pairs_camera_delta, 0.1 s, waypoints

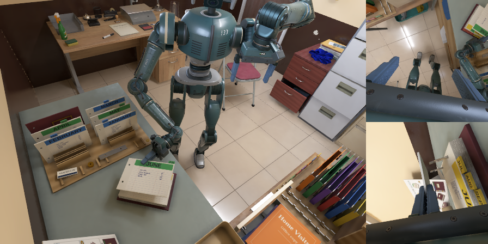R -172 179 900, -65 58 -49, 4 67 74, 3. L 235 -155 722, -8 68 73, -100 -3 -8, 110. Base. Camera 889, 8 -68 -73

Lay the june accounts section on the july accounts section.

R: position x=+0 y=+4 z=+2 rotation rx=-0.1 ry=+0.0 rz=+0.0 grip=-3 | L: position x=+0 y=+0 z=+0 | base forward=-1 left=+0 turn_left=+0.0
